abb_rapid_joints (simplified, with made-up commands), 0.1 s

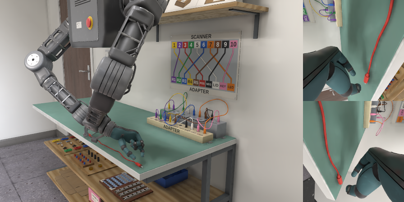R joints -43 21 -58 97 -81 -100 64, 13 -213 41, -2 -82 -57, 100 -2 0, 12, tips 15 27 124, 15 66 125, 7 43 74, -10 40 66. L joints -48 17 -51 97 -85 -95 63, 11 214 39, -4 83 -56, -100 -4 1, 12, tips 15 -28 124, 15 -66 125, 6 -43 74, -10 -40 66. Torso joints 528. Base. Camera -510 -971 444, 60 77 -20, 79 -61 0
T_ROB_R: MoveAbsJ [-43.1,21.4,-57.7,97.5,-80.7,-100.0,63.5], v10, fine, tool0;
T_ROB_R: g_MoveTo 12.4;
T_ROB_R: Set_thumb [15.1,27.3,124.1];
T_ROB_R: Set_index [15.1,66.3,125.2];
T_ROB_R: Set_middle [6.5,43.1,74.4];
T_ROB_R: Set_ring [-10.0,40.0,66.0];
T_ROB_L: MoveAbsJ [-47.9,17.4,-51.0,96.9,-85.2,-95.1,62.8], v10, fine, tool0;
T_ROB_L: g_MoveTo 11.6;
T_ROB_L: Set_thumb [15.2,-28.1,124.1];
T_ROB_L: Set_index [15.1,-65.9,125.2];
T_ROB_L: Set_middle [6.3,-43.4,74.2];
T_ROB_L: Set_ring [-9.8,-40.4,66.2];
Set_torso [528.2];
Set_base [0.0,0.0,0.0];

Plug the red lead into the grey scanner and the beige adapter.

T_ROB_R: MoveAbsJ [-41.3,19.2,-56.9,91.9,-79.4,-98.5,66.6], v300, fine, tool0;
T_ROB_R: g_MoveTo 12.6;
T_ROB_R: Set_thumb [14.6,27.1,124.1];
T_ROB_R: Set_index [14.9,66.2,125.1];
T_ROB_R: Set_middle [6.4,42.9,73.9];
T_ROB_R: Set_ring [-10.0,40.0,66.5];
T_ROB_L: MoveAbsJ [-45.8,15.4,-50.0,91.5,-84.0,-94.0,65.7], v300, fine, tool0;
T_ROB_L: g_MoveTo 11.8;
T_ROB_L: Set_thumb [15.2,-28.2,124.1];
T_ROB_L: Set_index [15.0,-65.8,125.2];
T_ROB_L: Set_middle [6.3,-43.5,74.4];
T_ROB_L: Set_ring [-9.8,-40.7,65.7];
Set_base [-0.1,-0.2,0.0];
